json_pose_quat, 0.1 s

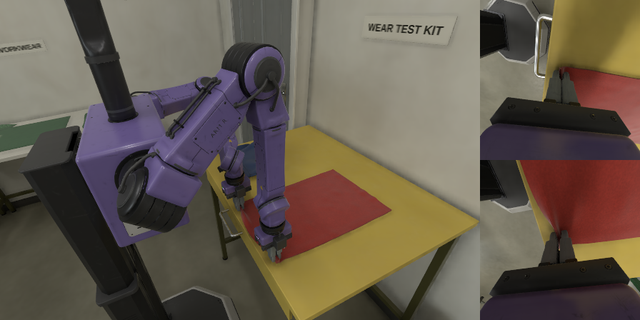R 337 -208 855, 4 -1 -100, 100 2 4, 8. L 330 37 855, 5 0 -100, 100 2 5, 6. Base. Camera 93 -627 1502, 30 79 -53, 91 -40 -8
{"right": {"position": [0.337, -0.208, 0.855], "rotation": [0.015, 0.700, 0.714, 0.011], "gripper": 0.008}, "left": {"position": [0.330, 0.037, 0.855], "rotation": [0.015, 0.700, 0.714, 0.017], "gripper": 0.006}, "base": [0.000, 0.000, 0.000]}

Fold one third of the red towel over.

{"right": {"position": [0.342, -0.208, 0.853], "rotation": [0.015, 0.701, 0.713, 0.013]}, "left": {"position": [0.334, 0.038, 0.853], "rotation": [0.015, 0.701, 0.713, 0.016], "gripper": 0.007}}
